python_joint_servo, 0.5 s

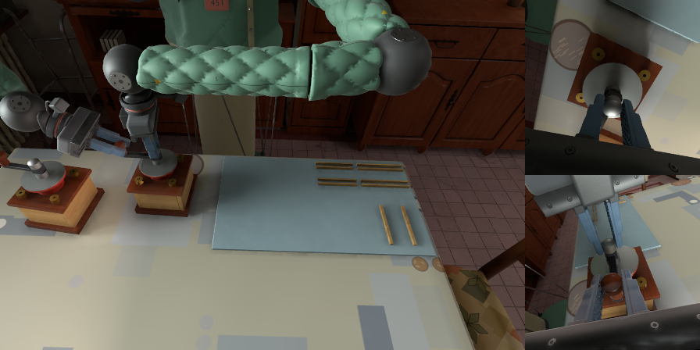R joints 12 105 -46 136 -6 26 68, 465 -344 181, 28 86 -43, 95 -31 -1, 24. L joints 89 1 -94 110 87 -87 12, 490 -270 183, 0 0 -100, 99 -13 0, 23. Torso joints 649. Base. Camera 1078 -175 716, -63 19 -75, 26 97 3
right.servo_j([0.218, 1.830, -0.795, 2.377, -0.107, 0.456, 1.186])
right.gripper.move(0.024)
left.servo_j([1.550, 0.023, -1.637, 1.928, 1.523, -1.515, 0.209])
left.gripper.move(0.023)
torso.move(0.649)
base.move(0.000, 0.000, 0.000)

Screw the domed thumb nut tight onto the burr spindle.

right.servo_j([0.207, 1.811, -0.801, 2.369, -0.119, 0.448, 1.175])
right.gripper.move(0.019)
left.servo_j([1.546, 0.020, -1.657, 1.927, 1.505, -1.499, -0.437])
left.gripper.move(0.011)
torso.move(0.661)
